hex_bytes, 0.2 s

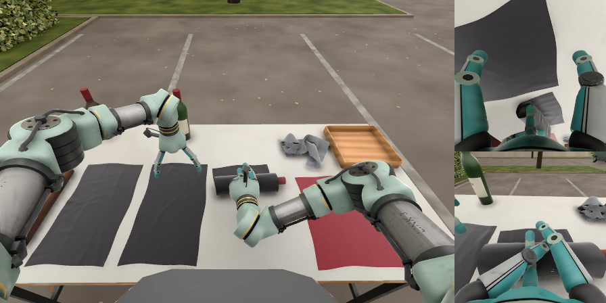R 45 562 473, -7 21 97, 87 49 -5, 28, tips 0 34 130, 13 13 155, -12 6 155. L -178 572 512, 0 100 0, -21 0 98, 142, tips 0 82 147, 71 -41 146, -71 -41 146. Base. Head 0 45. Camera 1471, 0 71 70, 100 0 0

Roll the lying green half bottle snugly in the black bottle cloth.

8137F5886800800800C148008008008008008007E6812806800800800800800800000800800800800800800800800800800800800800800
